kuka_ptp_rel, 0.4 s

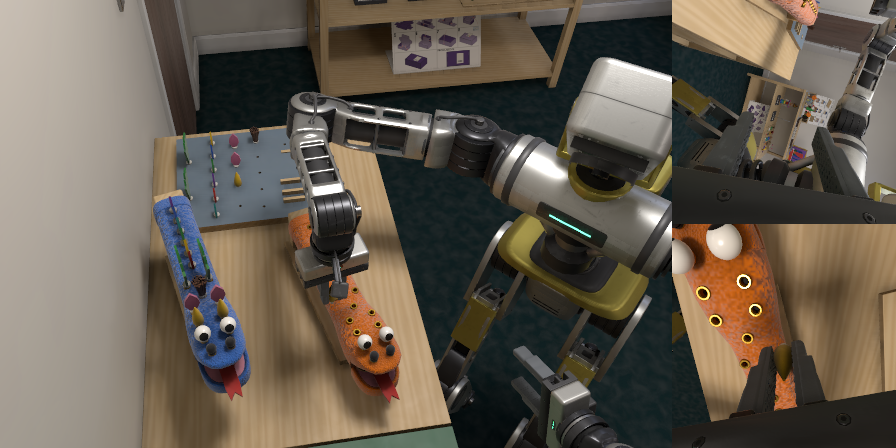R joints 98 63 -84 113 -82 101 -9, 393 -271 181, 0 -1 -100, 87 -50 0, 16. L joints 68 53 -71 109 146 -68 13, 328 57 203, -44 -84 -31, -15 -27 95, 56. Torso joints 358. Base. Camera 887 134 1107, -51 -41 -76, -63 78 1

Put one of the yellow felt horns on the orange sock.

R: PTP_REL {A1 1.81, A2 -11.10, A3 0.61, A4 -3.13, A5 1.98, A6 0.38, A7 7.33}
R: GRIP(0.0)
L: PTP_REL {A1 0.12, A2 -0.01, A3 0.04, A4 0.03, A5 0.05, A6 -0.01, A7 0.14}
SET_torso({t1 -1.0})
